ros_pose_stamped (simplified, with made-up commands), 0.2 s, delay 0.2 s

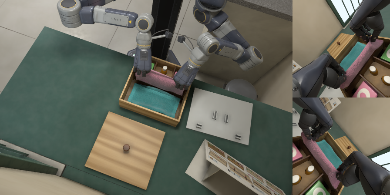R 406 35 168, 0 1 -100, 95 33 0, 1, tips 15 31 124, 20 47 124, 6 47 125, -13 47 122, -28 49 109. L 408 193 168, -1 0 -100, -94 35 1, 0, tips 15 -32 124, 20 -46 124, 4 -46 125, -13 -47 122, -28 -49 110. Base. Camera 896 139 1130, -36 -6 -93, -32 94 7
right_pose: {position: {x: 0.4061, y: 0.0353, z: 0.1675}, orientation: {x: -0.581, y: -0.814, z: -0.002, w: 0.002}}
right_gripper: {position: 0.0014}
right_thumb: {thumb_x: 0.0152, thumb_y: 0.0306, thumb_z: 0.1238}
right_index: {index_x: 0.0199, index_y: 0.0471, index_z: 0.1245}
right_middle: {middle_x: 0.0055, middle_y: 0.0471, middle_z: 0.1253}
right_ring: {ring_x: -0.0129, ring_y: 0.0474, ring_z: 0.1220}
right_little: {little_x: -0.0276, little_y: 0.0491, little_z: 0.1087}
left_pose: {position: {x: 0.4076, y: 0.1932, z: 0.1678}, orientation: {x: 0.570, y: -0.822, z: -0.004, w: 0.003}}
left_gripper: {position: 0.0000}
left_thumb: {thumb_x: 0.0155, thumb_y: -0.0320, thumb_z: 0.1236}
left_index: {index_x: 0.0198, index_y: -0.0464, index_z: 0.1242}
left_middle: {middle_x: 0.0038, middle_y: -0.0456, middle_z: 0.1248}
left_ring: {ring_x: -0.0127, ring_y: -0.0470, ring_z: 0.1218}
left_little: {little_x: -0.0278, little_y: -0.0491, little_z: 0.1096}
base: {forward: 0.0000, left: 0.0000, turn_left: 0.000}

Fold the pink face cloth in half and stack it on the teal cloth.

right_pose: {position: {x: 0.4255, y: 0.0348, z: 0.1508}, orientation: {x: -0.579, y: -0.815, z: -0.006, w: -0.007}}
right_gripper: {position: 0.0000}
right_thumb: {thumb_x: 0.0180, thumb_y: 0.0546, thumb_z: 0.1154}
right_index: {index_x: 0.0194, index_y: 0.0333, index_z: 0.1184}
right_middle: {middle_x: 0.0051, middle_y: 0.0401, middle_z: 0.1214}
right_ring: {ring_x: -0.0129, ring_y: 0.0481, ring_z: 0.1220}
left_pose: {position: {x: 0.4261, y: 0.1926, z: 0.1506}, orientation: {x: 0.569, y: -0.823, z: 0.001, w: -0.003}}
left_thumb: {thumb_x: 0.0175, thumb_y: -0.0559, thumb_z: 0.1146}
left_index: {index_x: 0.0194, index_y: -0.0330, index_z: 0.1183}
left_middle: {middle_x: 0.0047, middle_y: -0.0395, middle_z: 0.1213}
left_ring: {ring_x: -0.0126, ring_y: -0.0465, ring_z: 0.1218}
left_little: {little_x: -0.0278, little_y: -0.0498, little_z: 0.1096}
base: {forward: -0.0001, left: 0.0000, turn_left: 0.000}
